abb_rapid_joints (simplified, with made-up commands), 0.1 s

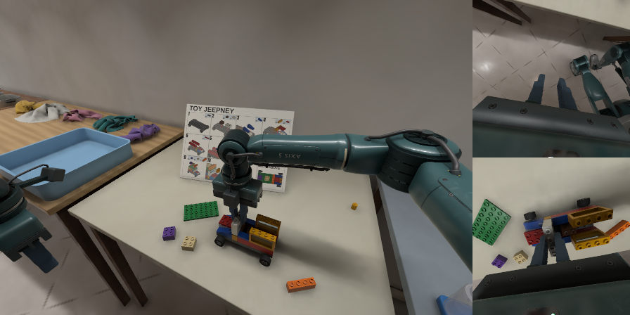R joints 92 19 -95 91 -88 88 101, 458 -43 90, -2 -5 -100, -49 -87 5, 14. L joints 114 80 -107 127 97 -93 14, 340 325 149, 0 0 -100, -53 -85 0, 26. Torso joints 289. Base. Camera 118 -8 489, 84 -7 -53, -8 -100 0
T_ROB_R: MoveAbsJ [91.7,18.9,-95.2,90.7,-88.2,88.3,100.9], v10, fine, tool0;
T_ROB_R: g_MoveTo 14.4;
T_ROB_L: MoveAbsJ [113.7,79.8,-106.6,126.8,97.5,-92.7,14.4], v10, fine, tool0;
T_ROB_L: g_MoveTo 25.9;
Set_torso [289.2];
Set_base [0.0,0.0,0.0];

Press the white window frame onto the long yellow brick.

T_ROB_R: MoveAbsJ [90.5,20.4,-95.3,92.3,-89.6,85.9,101.1], v80, fine, tool0;
T_ROB_R: g_MoveTo 0.4;
T_ROB_L: MoveAbsJ [113.7,79.7,-106.6,126.7,97.4,-92.7,14.4], v10, fine, tool0;
